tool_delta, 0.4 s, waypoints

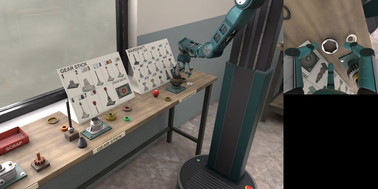R 305 674 1633, 1 100 -1, -25 -1 -97, 81, tips 0 -49 152, 42 24 153, -42 24 152. Base. Camera 739, 1 46 89, 100 -2 0

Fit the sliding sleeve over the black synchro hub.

R501496508501499500501t500501500i500500500m500500500 B500500500
